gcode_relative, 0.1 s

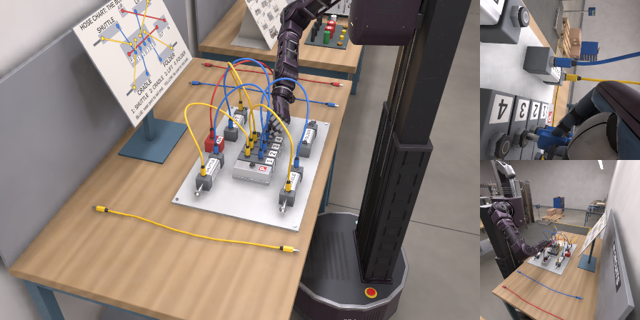R 345 121 958, 61 42 -67, -50 86 8, 1, tips 11 31 104, 13 50 105, 6 38 52, -9 36 47, -19 36 43. Base. Camera 365 1316 1839, 5 -77 -64, -100 -5 -1

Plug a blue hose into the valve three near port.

G91 G1 X2.9 Y1.7 Z4.0 A0.0 B0.0 C0.0 S0.0
M100 (thumb) -0.5 -3.0 2.5
M100 (index) -0.5 3.0 3.0
